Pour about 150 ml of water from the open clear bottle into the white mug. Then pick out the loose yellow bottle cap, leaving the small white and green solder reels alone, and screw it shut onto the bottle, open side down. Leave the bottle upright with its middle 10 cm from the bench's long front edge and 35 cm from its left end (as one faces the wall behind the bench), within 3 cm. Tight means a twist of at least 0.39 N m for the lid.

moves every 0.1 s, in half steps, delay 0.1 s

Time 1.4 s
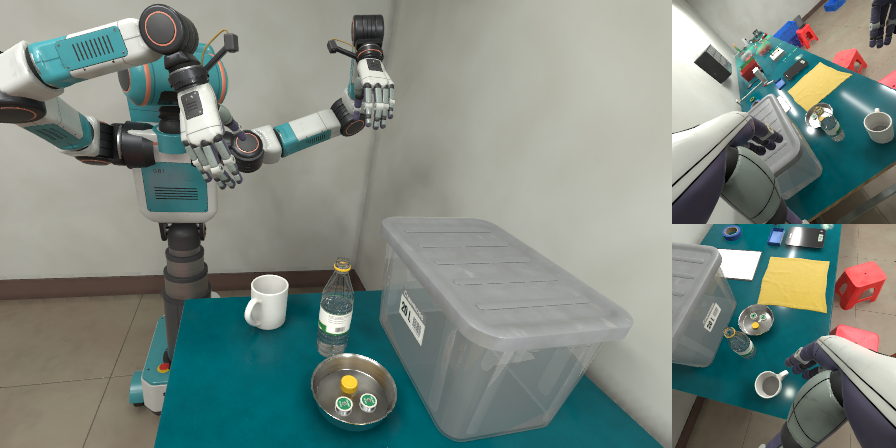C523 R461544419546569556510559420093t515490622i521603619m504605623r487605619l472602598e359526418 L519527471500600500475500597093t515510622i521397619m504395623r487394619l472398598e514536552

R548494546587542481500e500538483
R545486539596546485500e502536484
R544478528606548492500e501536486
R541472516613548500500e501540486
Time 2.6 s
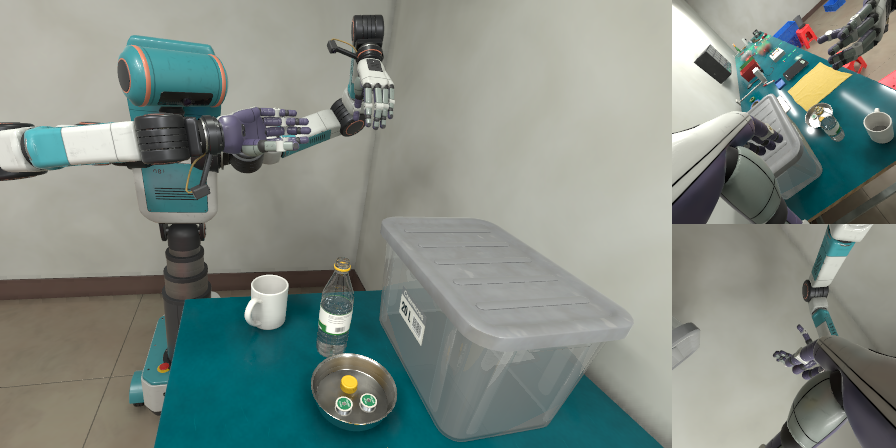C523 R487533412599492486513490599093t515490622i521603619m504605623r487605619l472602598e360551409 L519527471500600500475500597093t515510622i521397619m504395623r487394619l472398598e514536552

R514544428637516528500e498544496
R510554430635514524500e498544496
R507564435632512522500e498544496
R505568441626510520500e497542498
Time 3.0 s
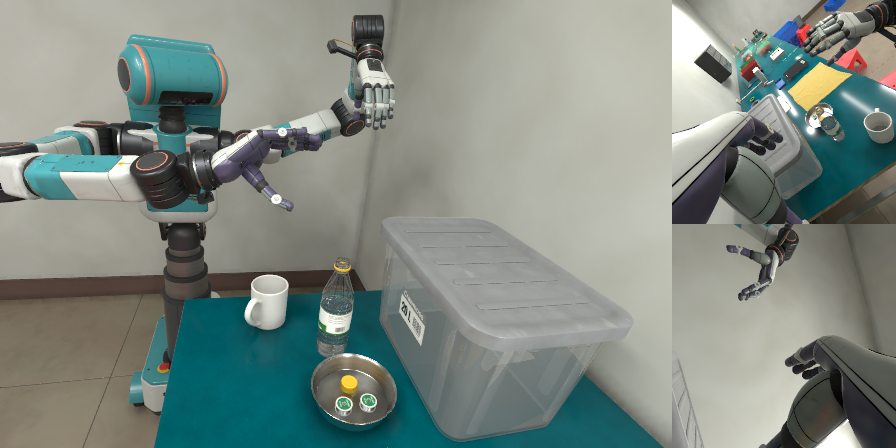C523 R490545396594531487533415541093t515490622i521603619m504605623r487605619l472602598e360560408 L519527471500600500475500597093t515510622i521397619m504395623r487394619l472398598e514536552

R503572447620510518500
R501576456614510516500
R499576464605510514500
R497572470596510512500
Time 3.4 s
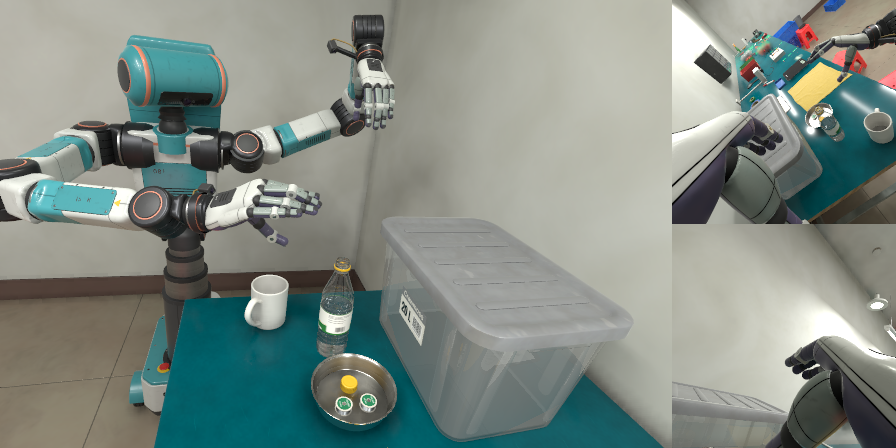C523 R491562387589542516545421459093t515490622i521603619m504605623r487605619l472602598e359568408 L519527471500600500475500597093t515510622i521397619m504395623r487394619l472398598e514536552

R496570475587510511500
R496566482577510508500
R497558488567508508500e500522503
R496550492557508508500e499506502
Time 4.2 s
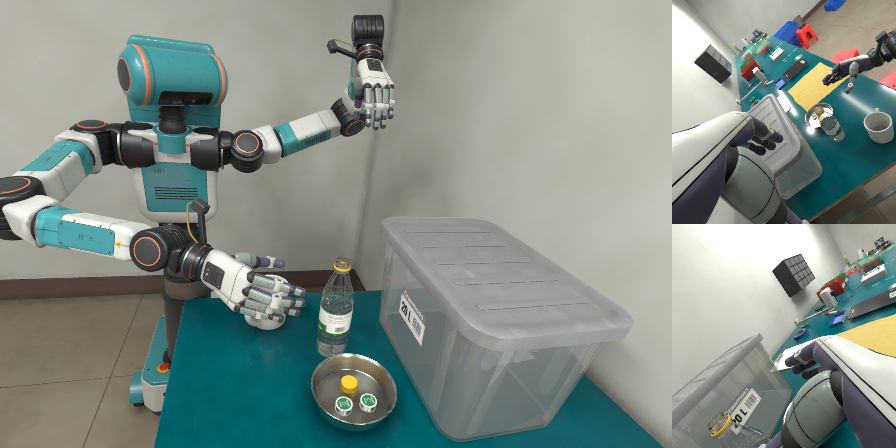C523 R489585381589523539541496409093t515490622i521603619m504605623r487605619l472602598e359577409 L519527471500600500475500597093t515510622i521397619m504395623r487394619l472398598e514536552

R499502502504500501500
hold
R500498500
hold
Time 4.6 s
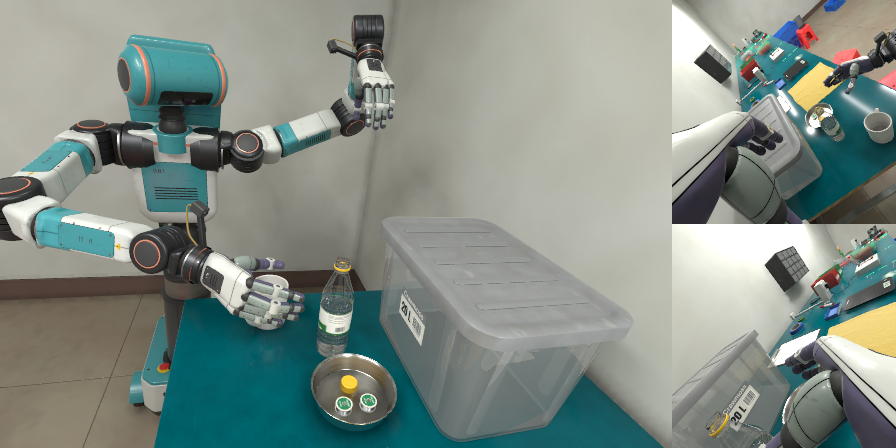C523 R489586381589523540541500409093t515490622i521603619m504605623r487605619l472602598e359578409 L519527471500600500475500597093t515510622i521397619m504395623r487394619l472398598e514536552

R500500503500498500500
R507510508500494500500e508484499
R515520506500492500500e518502503
R517524508500490500500e523540510
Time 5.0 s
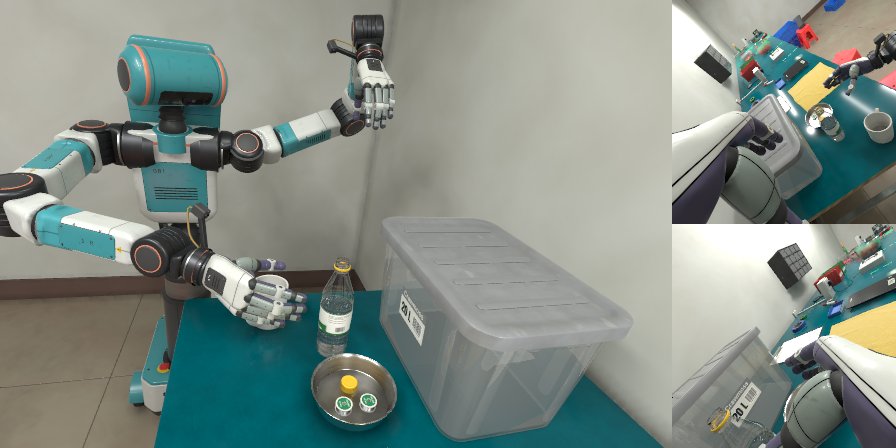C523 R490587382588523543544500410093t515490622i521603619m504605623r487605619l472602598e359576409 L519527471500600500475500597093t515510622i521397619m504395623r487394619l472398598e514536552

R517526510500486500500t500501500i500499500m500499500r500499500e527568518
R528532519497480500500
R546542529497474500500l500499500
R557546538500472500500e588548546
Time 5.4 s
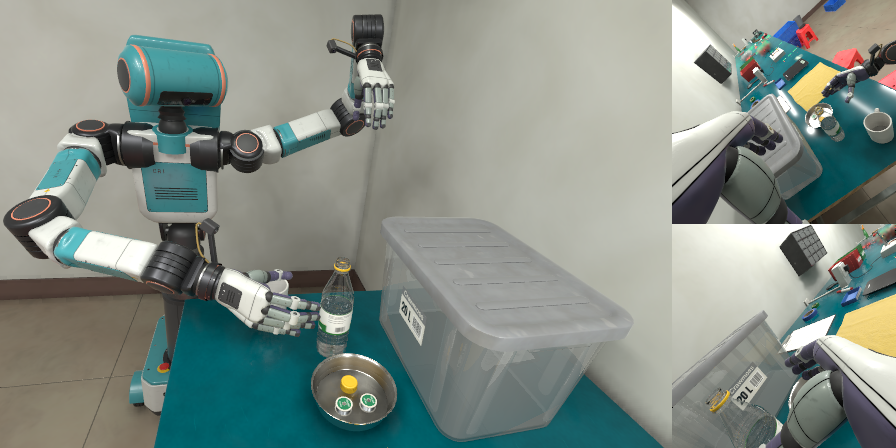C523 R496594386581523553555500416093t515491622i521602619m504604623r488605619l472602598e367588413 L519527471500600500475500597093t515510622i521397619m504395623r487394619l472398598e514536552

R559542542500472500500t500501500m500499500r500499500e590512543
R558532546498480499500t500504500e576494535
R557530551t500501500l500501500e557490528
R547524543l500500501e540490520
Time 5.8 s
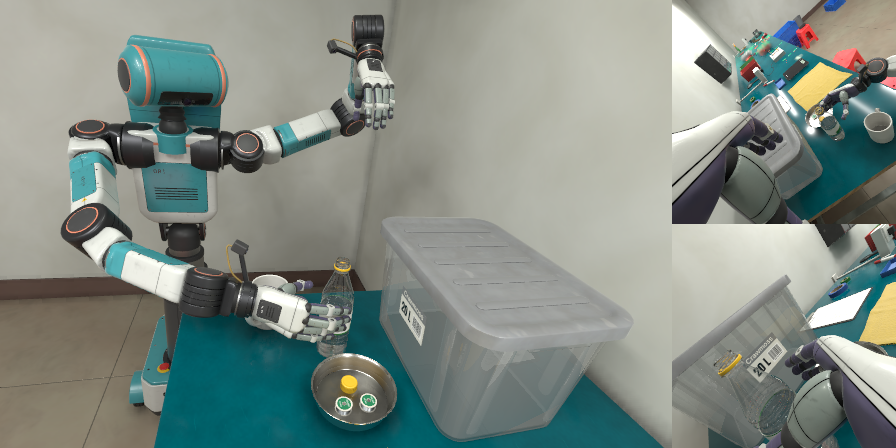C523 R508603396571522567569500427093t515493622i521602619m504604623r488603620l472601598e385594422 L519527471500600500475500597093t515510622i521397619m504395623r487394619l472398598e514536552

R539514535e532492517
R529510524e525494514
R521506518500500500500e518494509
R512502511
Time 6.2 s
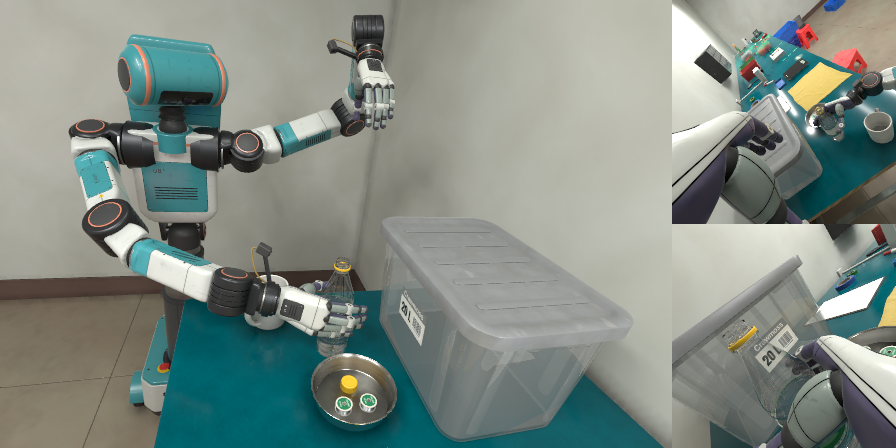C523 R516606403571522567568500427093t515492622i521602619m504604623r488603620l472600599e393592426 L519527471500600500475500597093t515510622i521397619m504395623r487394619l472398598e514536552

hold
hold
R499498502t500501500m500499500r500499500l500499500
Rt500504500i500497501m500495500r500496500l500497502
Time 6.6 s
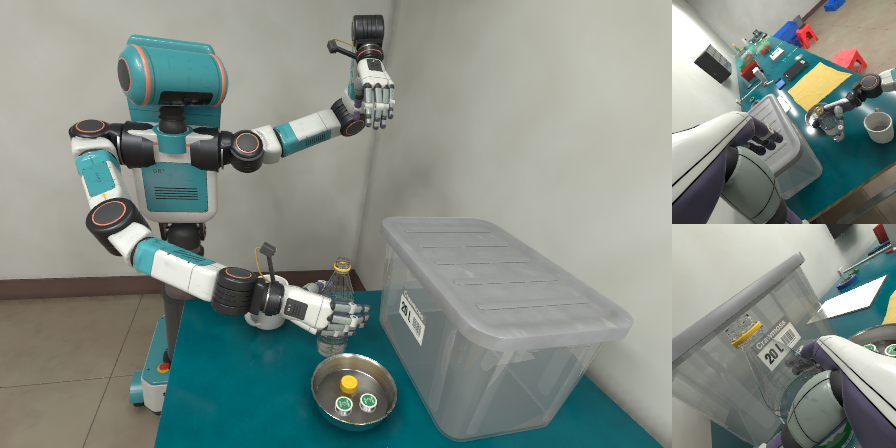C523 R517607404571522567569500427093t515492622i521602619m504604623r488603620l472600599e394592427 L519527471500600500475500597093t515510622i521397619m504395623r487394619l472398598e514536552

Rt500505500r500495500l500498501
Rm500495500r500495500
Rt500504500m500495500r500496500l500499501
Rt500505500m500495500r500496500l500497502
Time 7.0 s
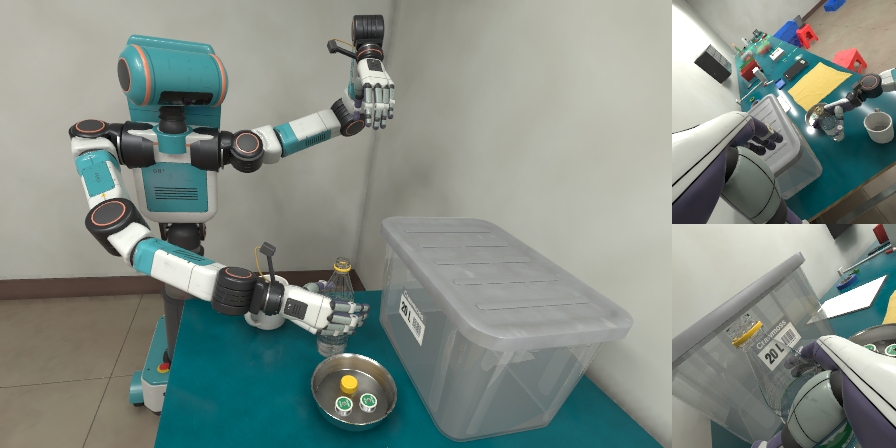C523 R517607404571522567569500427087t515497622i521600620m504598623r488598620l472598600e394592427 L519527471500600500475500597093t515510622i521397619m504395623r487394619l472398598e514536552

Ri500496501m500495500r500496500
Rt500504500i500493502m500495500r500496500l500496502
Rt500504500i500490503m500495500r500496500l501496502
Ri500491502m500495500r500496500l501496502
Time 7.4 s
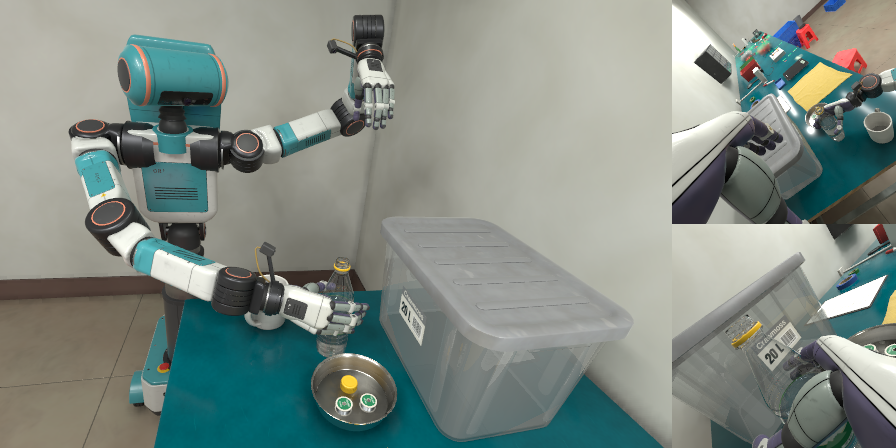C523 R517607404571522567569500427077t515502622i521595621m504592623r488593620l472594602e394592427 L519527471500600500475500597093t515510622i521397619m504395623r487394619l472398598e514536552

Rt500503500m500495500r500496500l500496502
Rt500503500m500495500r500496500l500496502
Rm500495500r500496500l500496501
Rt500503500m500495500r500496500l500496501
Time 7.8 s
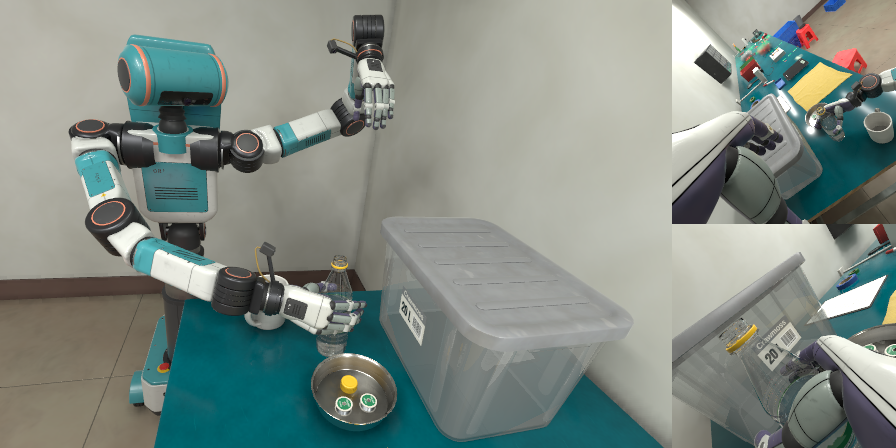C523 R517606404571522567569500427066t515506622i521588623m504586623r488588620l472589604e394592427 L519527471500600500475500597093t515510622i521397619m504395623r487394619l472398598e514536552

Rt500503500m500495500r500496500l500501500
Rt500504500m500495500r500496500l500504499
Rt500504500m500495500r500496500
Rt500504500m500495500r500495500l500503499
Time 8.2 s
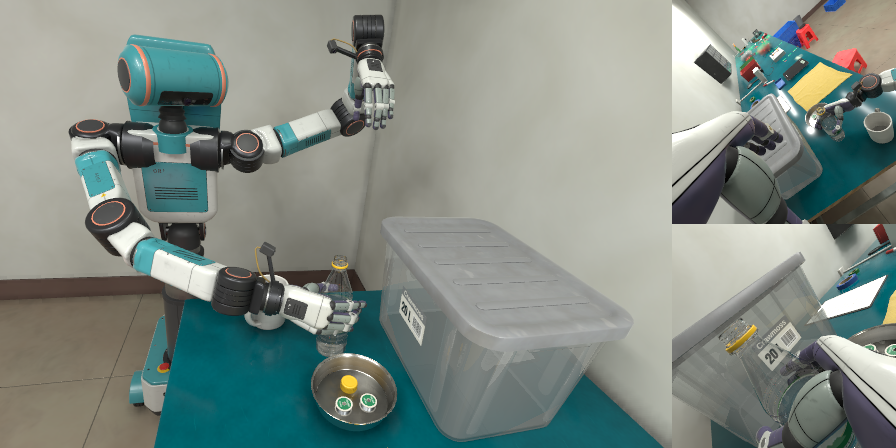C523 R517607404571522567569500427059t515510622i521588623m504580623r488584620l472590604e394592427 L519527471500600500475500597093t515510622i521397619m504395623r487394619l472398598e514536552

Rt500503500m500495500r500495500
Rt500503500m500495500r500495500
Rt500503500m500495500r500495500
Rm500495500r499500500
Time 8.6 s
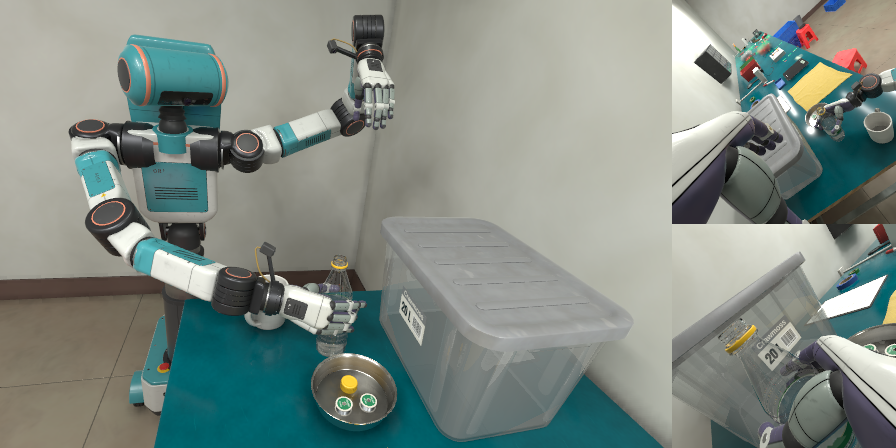C523 R517607404571522567569500427052t515513622i521588623m504574623r488579620l472592603e394592427 L519527471500600500475500597093t515510622i521397619m504395623r487394619l472398598e514536552

Rt500502500m500495500r500501500
Rt500502500m500495500
Rt500502500m499500500
Rt500510499i500492501m500497499r500498500
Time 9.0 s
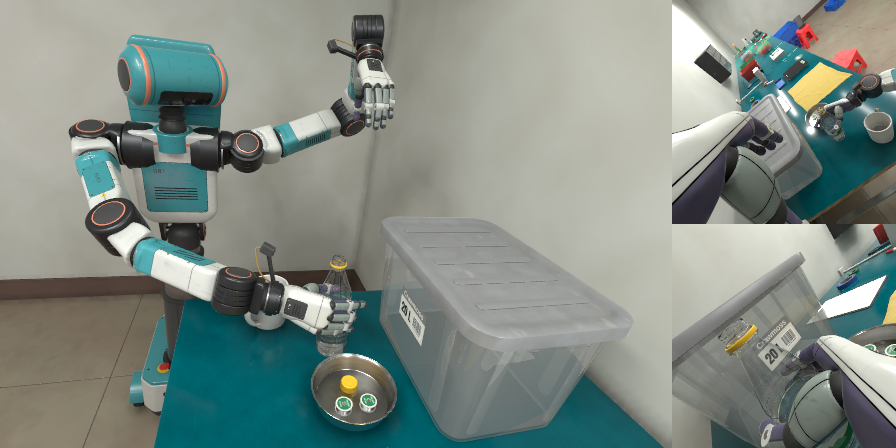C523 R517607404571522567569500427048t515516622i521588623m504570623r488579620l472592603e394592427 L519527471500600500475500597093t515510622i521397619m504395623r487394619l472398598e514536552

Rt502525493i499483500m500492497r500496499l500499500
Rt504537486i499476499m501486495r500494499l500498501
Rr500493499l500499500
Rt503531488m500486495r500493499l500501500
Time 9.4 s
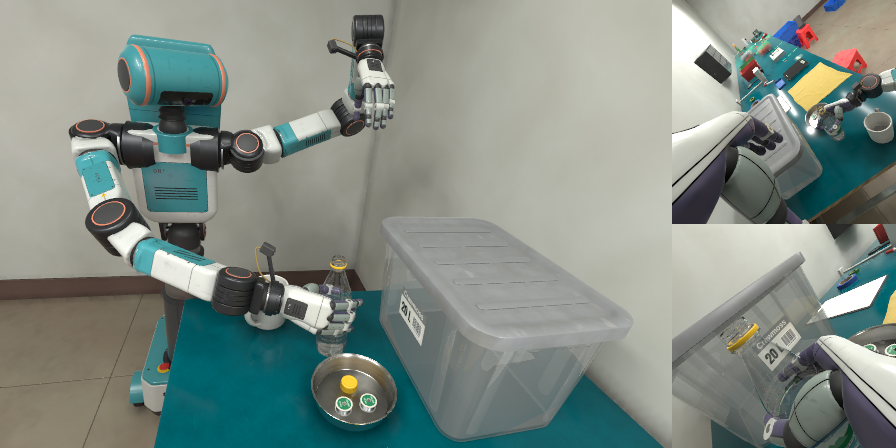C523 R517607404571522567569500427034t516524620i521578623m504568622r488576619l472591604e394592427 L519527471500600500475500597093t515510622i521397619m504395623r487394619l472398598e514536552

Rt502530489l500499500
Rr500494499
hold
Rl500502499
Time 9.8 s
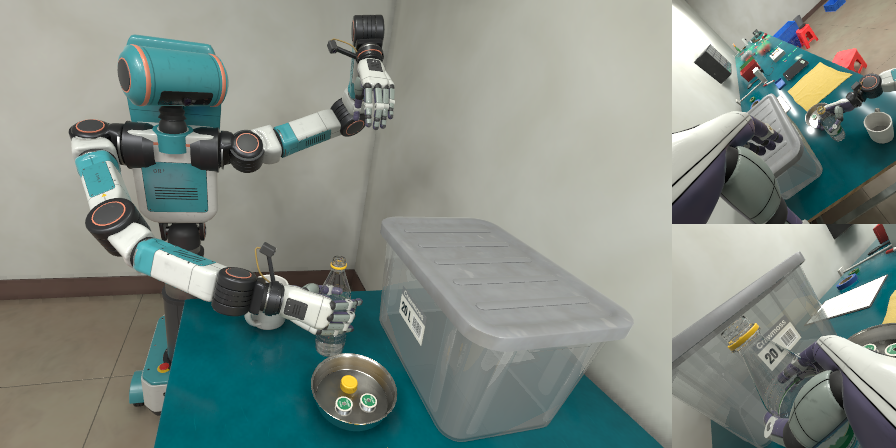C523 R517607404571522567569500427032t516524620i520576623m504567622r487574619l472590604e394592427 L519527471500600500475500597093t515510622i521397619m504395623r487394619l472398598e514536552

Rl500504499
hold
R498496499l500503499
Rl500499500
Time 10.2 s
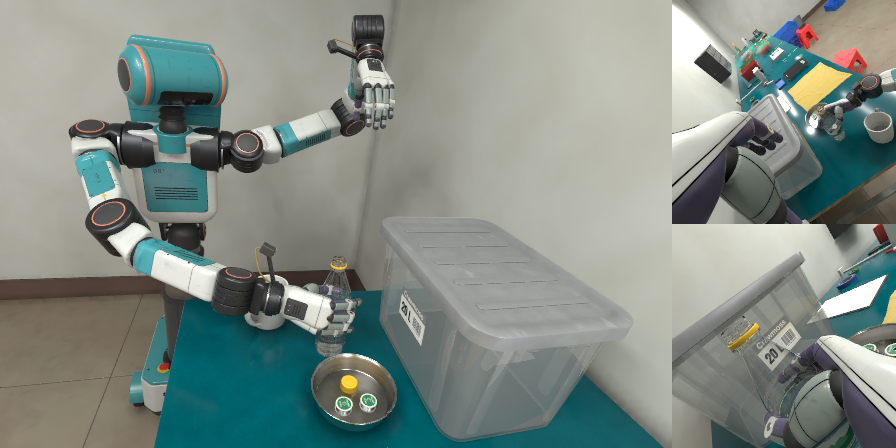C523 R517607404571522567569500427032t516524620i520576623m503567622r487574619l472593603e394592427 L519527471500600500475500597093t515510622i521397619m504395623r487394619l472398598e514536552

hold
hold
Rt502530489m501488496l500503499
Re502508504
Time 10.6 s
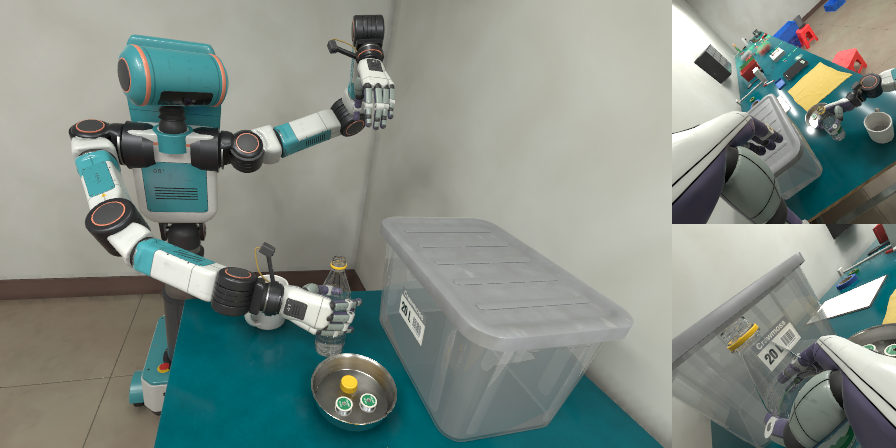C523 R517607404571522567569500427032t516524620i520576623m503567622r487574619l472592603e394592427 L519527471500600500475500597093t515510622i521397619m504395623r487394619l472398598e514536552

Re503518510
Re506520512
Rl500498501e506518512
Re506516515
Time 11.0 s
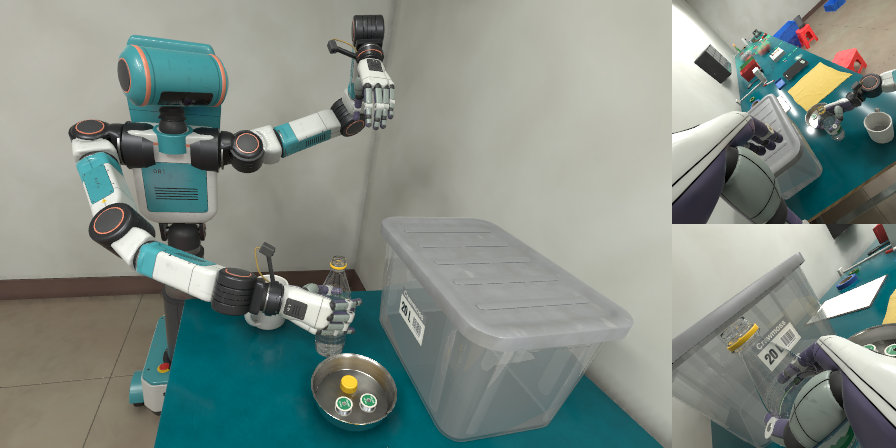C523 R517606404571522567569500427032t515524620i520576623m504567622r487574619l472596602e395595429 L519527471500600500475500597093t515510622i521397619m504395623r487394619l472398598e514536552

Re508516516
R499490502t501530490l500498501
R499466502
R494442498496502502500e474472468
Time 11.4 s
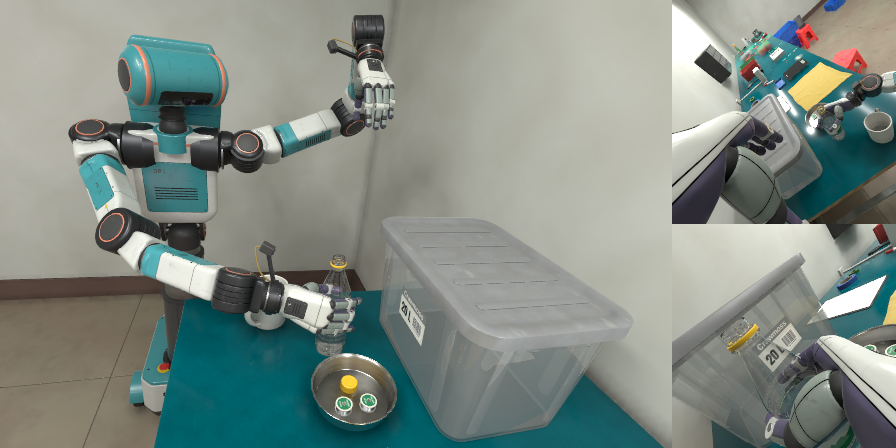C523 R517605404571522567568500427032t515524620i520576623m504567622r487574619l472593603e396598431 L519527471500600500475500597093t515510622i521397619m504395623r487394619l472398598e514536552

R486424499487510508500l500498501e447444440
R477424500479516512500
R473436502476518512500
R470450503476518512500t503530490l500498501e448404453
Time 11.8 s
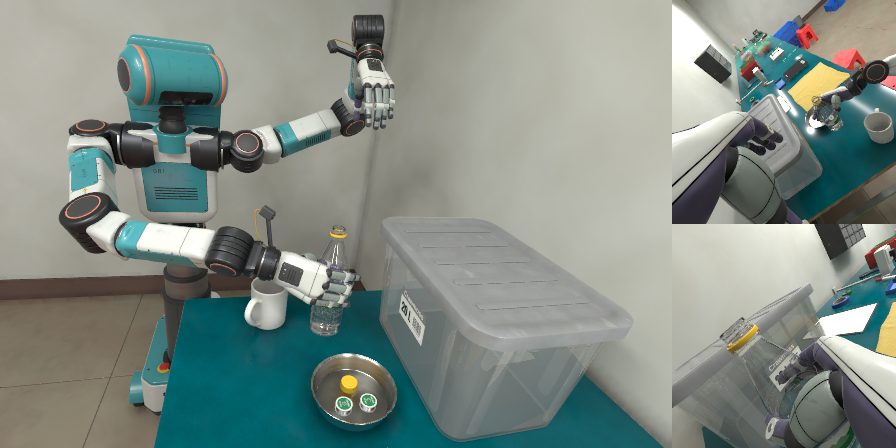C523 R514591403575533557562495422032t514524620i520576623m504567622r487574619l472591604e387587420 L519527471500600500475500597093t515510622i521397619m504395623r487394619l472398598e514536552

R463456502479516512500e453426467
R457462500479518512500
R450468497476520512500l500498501
R445476496473520512500
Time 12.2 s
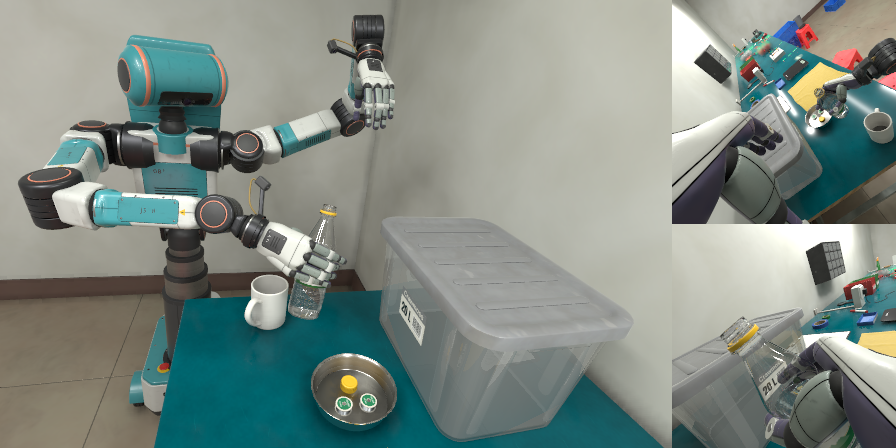C523 R506583403578549540552486416032t515524620i520576623m504567622r487574619l472589604e376572412 L519527471500600500475500597093t515510622i521397619m504395623r487394619l472398598e514536552

R441486495472520514500
R440494497472522514500l500498501e458496489
R440502497472522514500e462494491
R440508497472520514500e468496493
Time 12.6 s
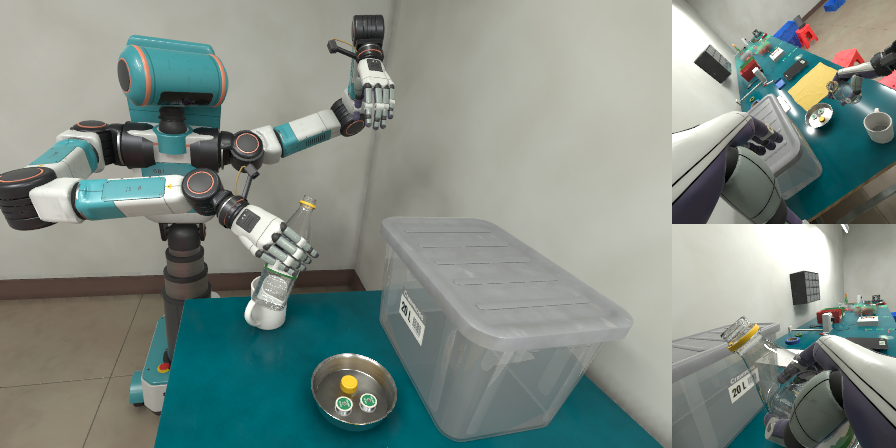C523 R493581401577562515540472412032t515524620i520575623m504567622r487574619l472587605e366572410 L519527471500600500475500597093t515510622i521397619m504395623r487394619l472398598e514536552

R442514497474520515500e469500494
R444520498474522515500e478498496
R447524497472522514500e480508497
R447526497471522516500e486516499
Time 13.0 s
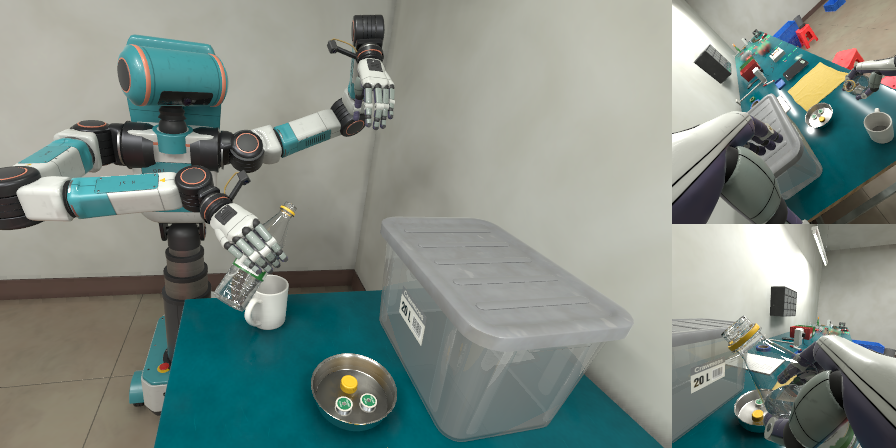C523 R480585400572569490529458414032t516524620i520575623m504566622r487574619l472586605e359572408 L519527471500600500475500597093t515510622i521397619m504395623r487394619l472398598e514536552

R450532497472522517500e490516500
R451536498472522517500t500529490i501488498m501489496l500499500e499510502
R454540498472522517500e502508501
R455542496474522515500e506510502
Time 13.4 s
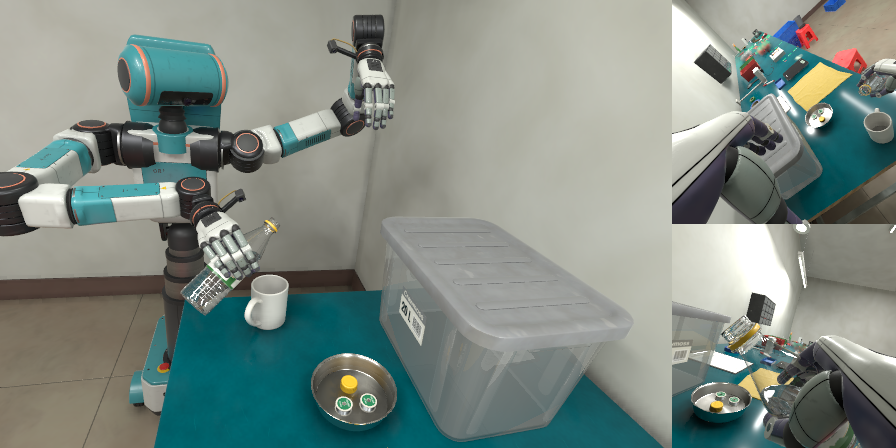C523 R469592399561571464520443421031t516524620i520574623m504567622r487574619l472586605e356575408 L519527471500600500475500597093t515510622i521397619m504395623r487394619l472398598e514536552

R460546497474522515500i500491499l500502500e512514504
R463550499472522517500e518520506
R472554501472522517500e528522509
R480556500475522516500e537526511
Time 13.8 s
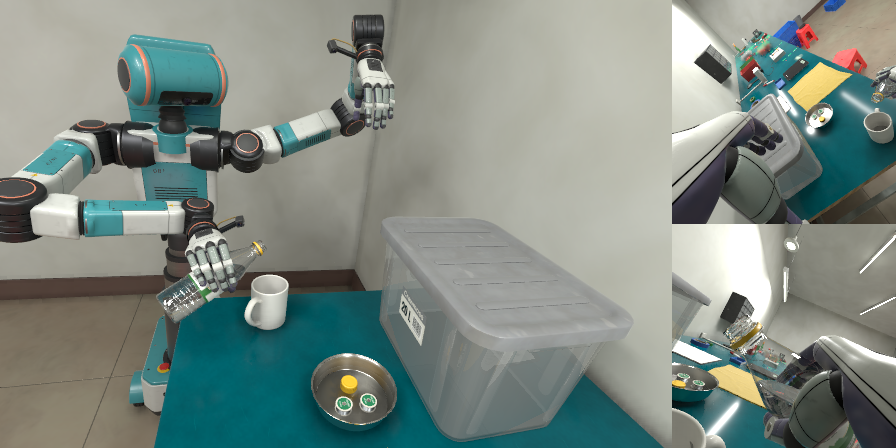C523 R460602397546567442515429431031t516524620i521573622m505567622r487574619l472587605e358579409 L519527471500600500475500597093t515510622i521397619m504395623r487394619l472398598e514536552

R489540502480516513500t500529491r501494499l500498501e533520510
R496518502t504535486i500485497m500488496r500496500e516510505
Rt504536485i500483497m500485496e506500502
R499498502l500498501
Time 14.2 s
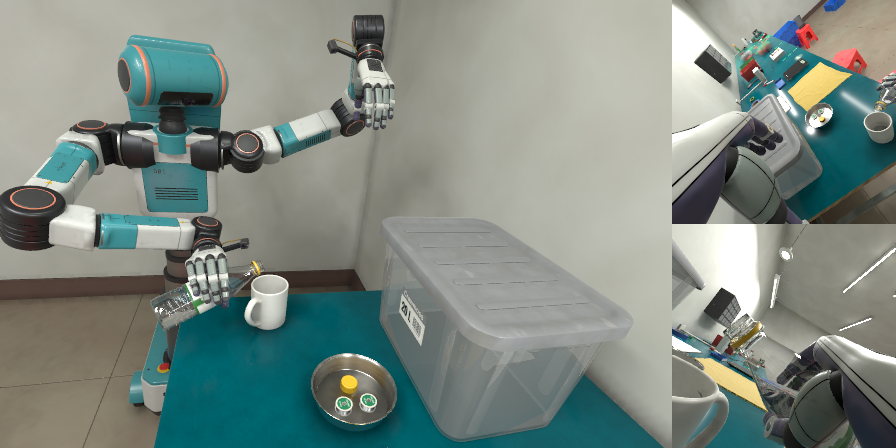C523 R457609397537562431513423438030t517524620i521572622m504567622r488574619l472586605e363583411 L519527471500600500475500597093t515510622i521397619m504395623r487394619l472398598e514536552

Rr500495499l500498501
hold
Rt501536485i500484497m500485495r501495499l500498501
hold
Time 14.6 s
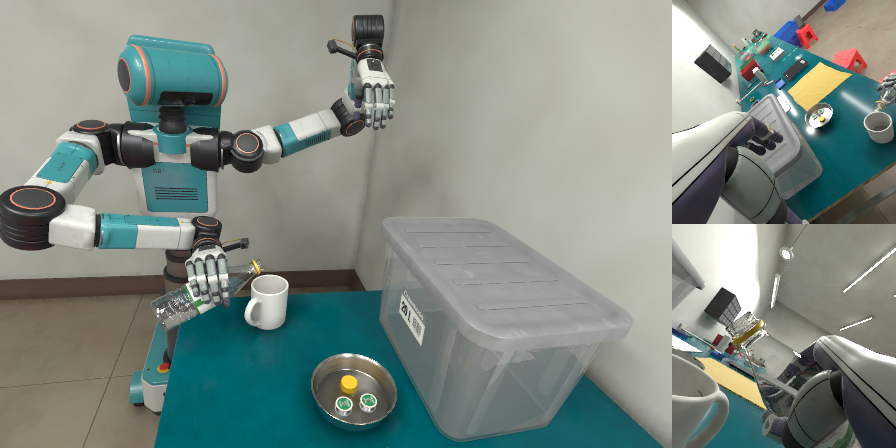C523 R457609397537562431513423438029t519525620i521571622m504566623r487573619l472584606e363583411 L519527471500600500475500597093t515510622i521397619m504395623r487394619l472398598e514536552

hold
R499498502499502502500l501498501
hold
hold
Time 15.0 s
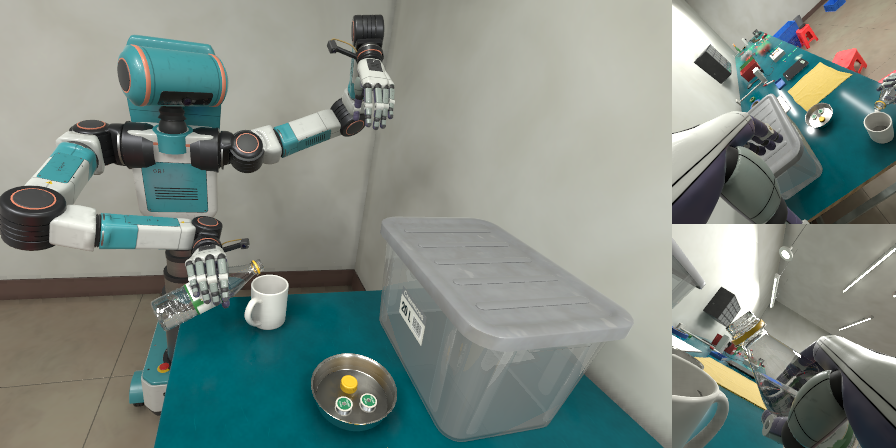C523 R457610397536562430513423438029t519524620i521571622m504566623r488572619l472582606e364583411 L519527471500600500475500597093t515510622i521397619m504395623r487394619l472398598e514536552

hold
Rm501485495l500498500
hold
hold
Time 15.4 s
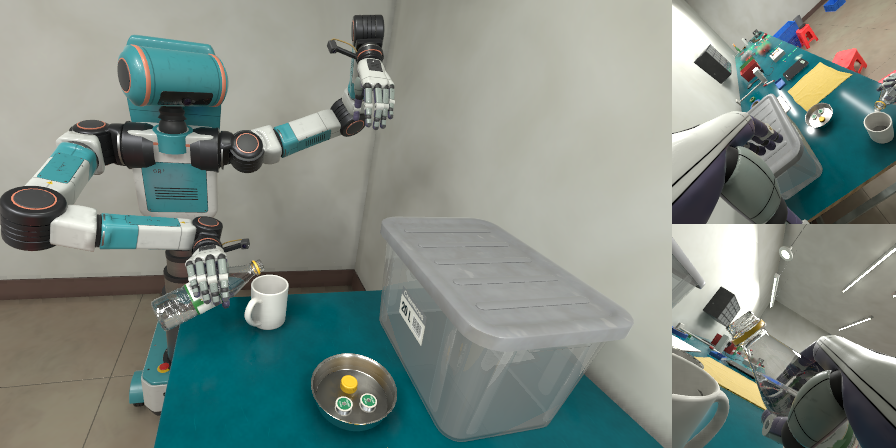C523 R457610397536562430513423438029t519524620i521571622m504566623r488572619l472581606e364583411 L519527471500600500475500597093t515510622i521397619m504395623r487394619l472398598e514536552

Rl500493501
Rl500489502
hold
hold
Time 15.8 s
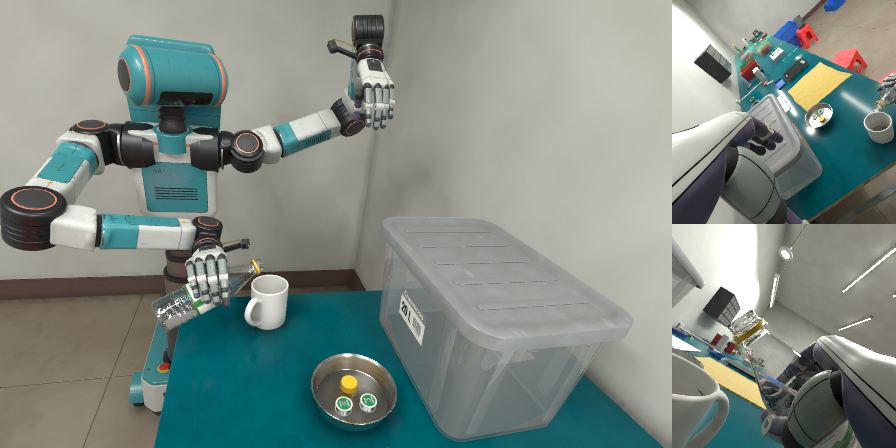C523 R457610397536562430513423438028t520524620i521570622m504565623r488571619l471577607e364583411 L519527471500600500475500597093t515510622i521397619m504395623r487394619l472398598e514536552

Rt499537485r500496499l501497500
hold
hold
hold
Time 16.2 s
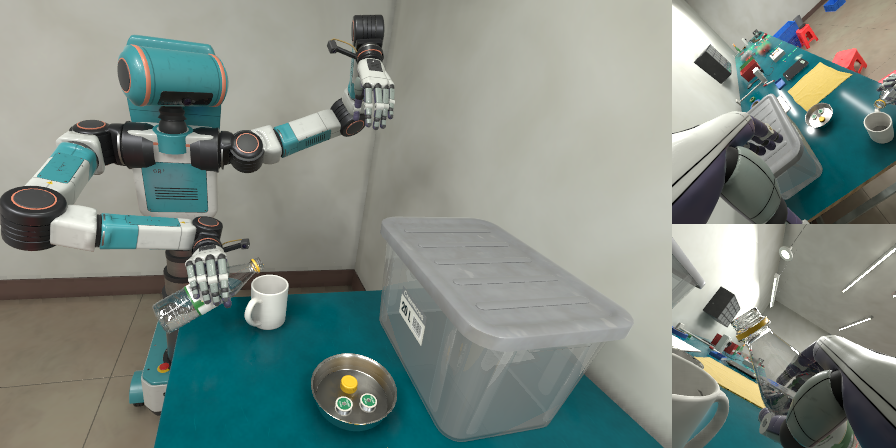C523 R457610397536562430513423438028t522524620i520570622m504564623r488570619l471576608e364583411 L519527471500600500475500597093t515510622i521397619m504395623r487394619l472398598e514536552

hold
hold
R497496500496496515500
R497496500490492530500
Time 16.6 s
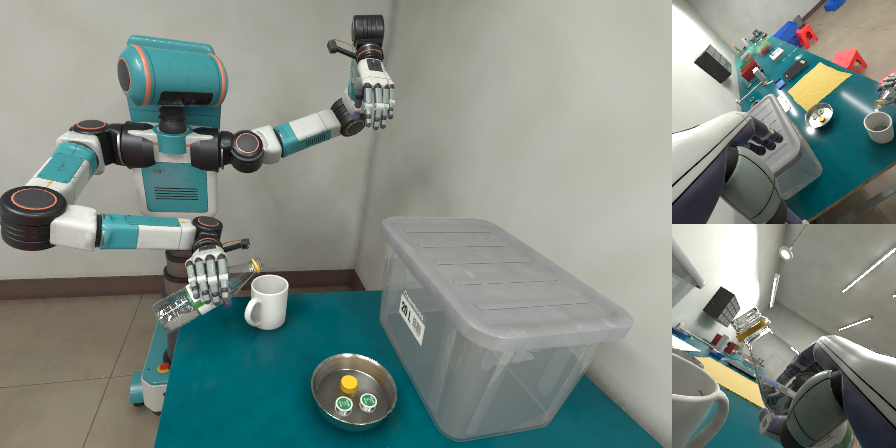C523 R457610397535562430514423438028t522524620i520570622m504564623r488570619l471576608e364583411 L519527471500600500475500597093t515510622i521397619m504395623r487394619l472398598e514536552

R497492500485494534500e506460495
R499490502484498531500e514462498
R499486502485500526500e514468498
R499486502489500522500e511474498
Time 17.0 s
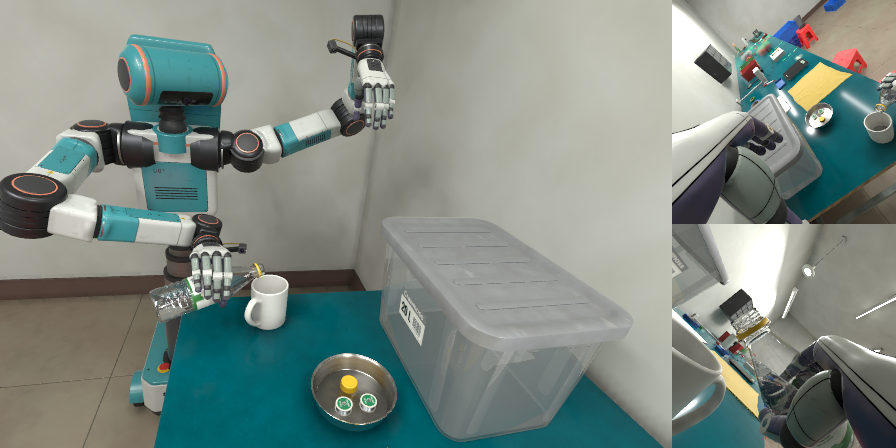C523 R457608397524561424534422447028t522524620i520570622m504564623r488570619l471576608e365576410 L519527471500600500475500597093t515510622i521397619m504395623r487394619l472398598e514536552

R499490502493500512500e506484499
R499494502e500494500
R500496500e500496500
R500496500499500502500
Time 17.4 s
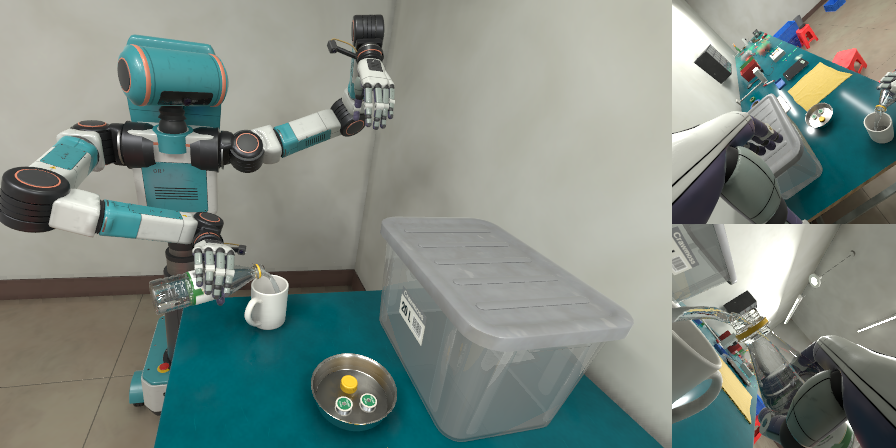C523 R456607396519559422540423451028t522524620i520570622m504564623r488570619l471576608e366573410 L519527471500600500475500597093t515510622i521397619m504395623r487394619l472398598e514536552

hold
R499496502
R499496502500500503500
hold
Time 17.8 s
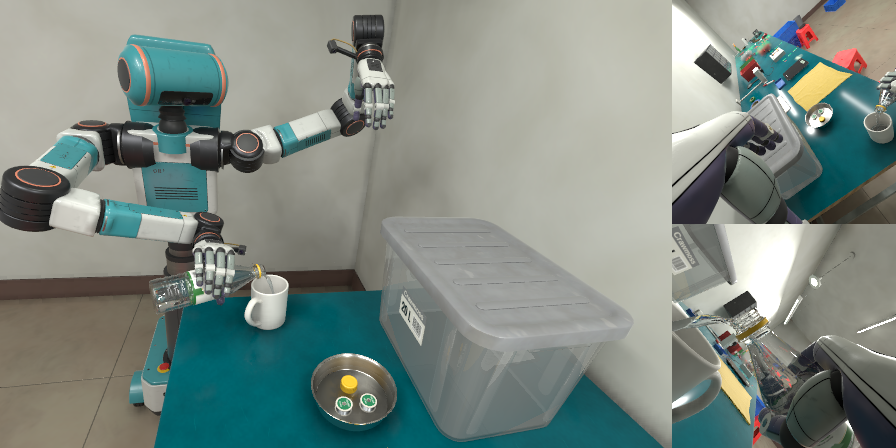C523 R456607396519559421541423451028t522524620i520570622m504564623r488570619l471576608e367572410 L519527471500600500475500597093t515510622i521397619m504395623r487394619l472398598e514536552

R499496502499500502500
hold
R500496500499500502500
hold
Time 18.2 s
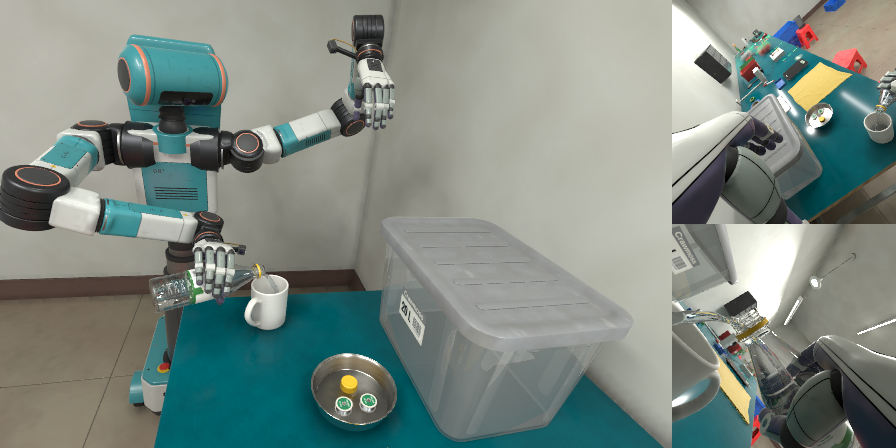C523 R456606396518559421541423452028t522524620i520570622m504564623r488570619l471576608e367572410 L519527471500600500475500597093t515510622i521397619m504395623r487394619l472398598e514536552

R499498502499500502500
hold
hold
hold
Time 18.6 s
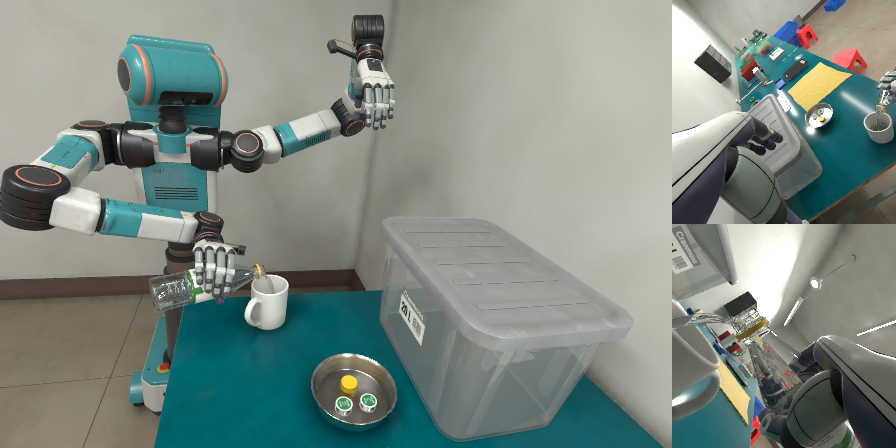C523 R456606396518558421542423452028t522524620i520570622m504564623r488570619l471576607e367572410 L519527471500600500475500597093t515510622i521397619m504395623r487394619l472398598e514536552

hold
hold
hold
hold
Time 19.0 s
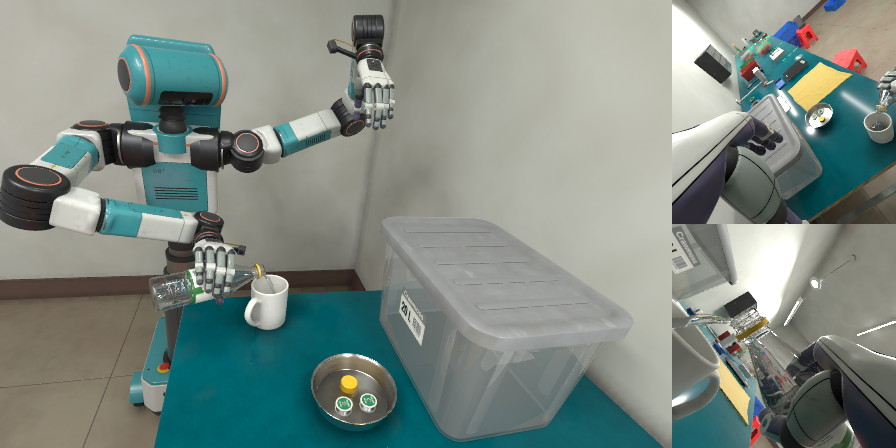C523 R456606396518558421542423452028t522524620i520570622m504564623r488570619l471576607e367572410 L519527471500600500475500597093t515510622i521397619m504395623r487394619l472398598e514536552

hold
hold
hold
hold
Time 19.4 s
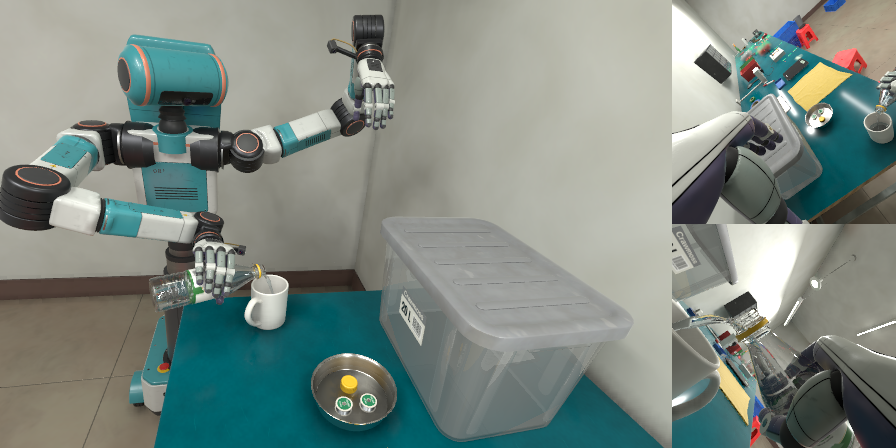C523 R456606396518558421542423452028t522524620i520570622m504564623r488570619l471576607e367572410 L519527471500600500475500597093t515510622i521397619m504395623r487394619l472398598e514536552

R500494500498500506500
R502492501496500509500
R500494503
R499496502498500503500
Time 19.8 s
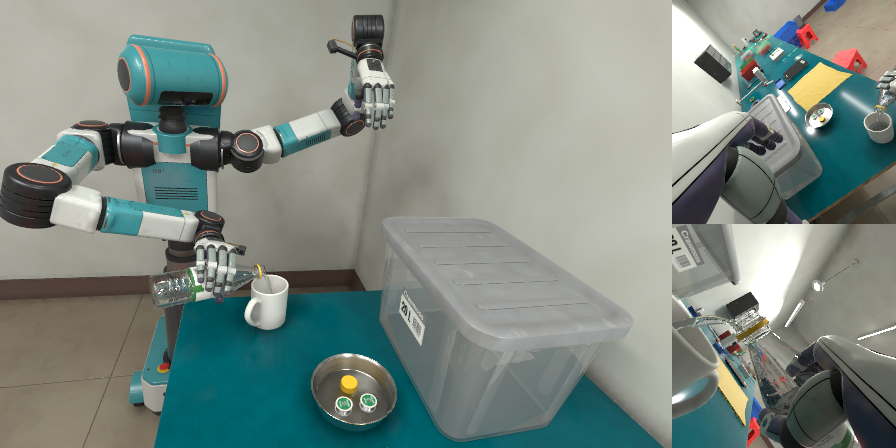C523 R456605396516557420545423454028t522524620i520570622m504564623r488570619l471576607e367571410 L519527471500600500475500597093t515510622i521397619m504395623r487394619l472398598e514536552

hold
hold
R500498503499500502500
R500496503
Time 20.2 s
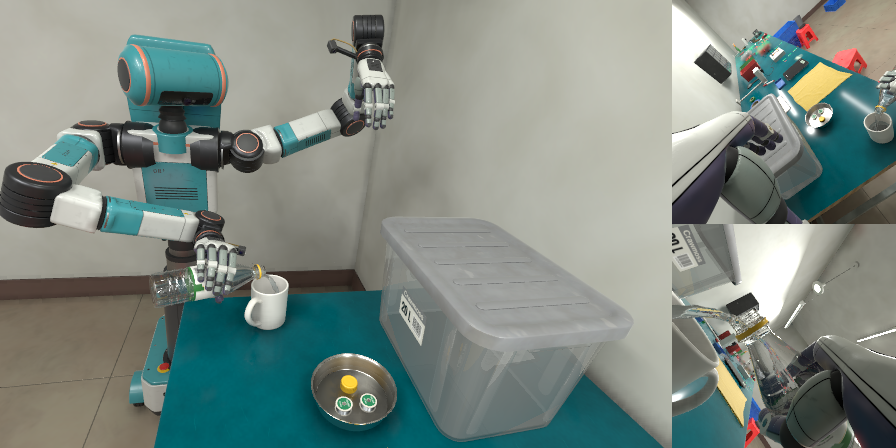C523 R456605396515557419545423455028t522524620i520570622m504564623r488570619l471576607e368570410 L519527471500600500475500597093t515510622i521397619m504395623r487394619l472398598e514536552

hold
R500496500500500503500
hold
R499498502500500500500
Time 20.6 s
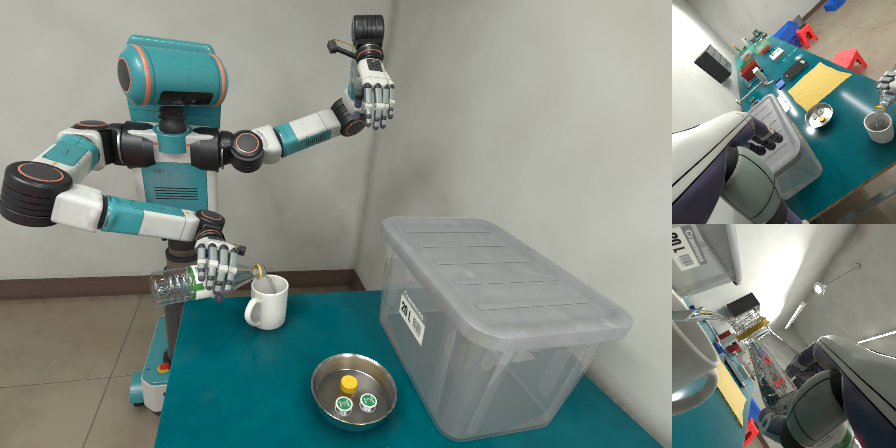C523 R456605396514557419546424455028t522524620i520570622m504564623r488570619l471576607e368570410 L519527471500600500475500597093t515510622i521397619m504395623r487394619l472398598e514536552

R499506502507500488500
R497516500515500476500e486528499
R498520499520500470500e483534500
R500516500519500469500e483534500
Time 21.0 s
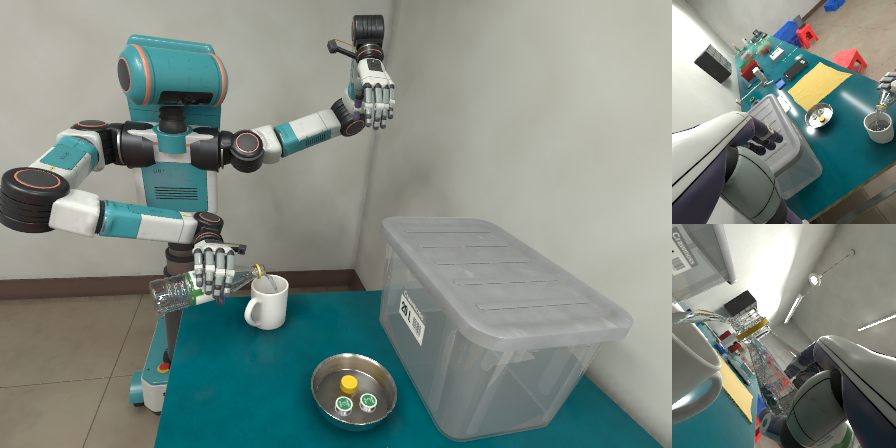C523 R456607396521561423537422449028t522524620i520570622m504564623r488570619l471576607e366573410 L519527471500600500475500597093t515510622i521397619m504395623r487394619l472398598e514536552

R500508503519500469500e483532500
R499500502517500470500e482526501
R498496499510500483500
hold
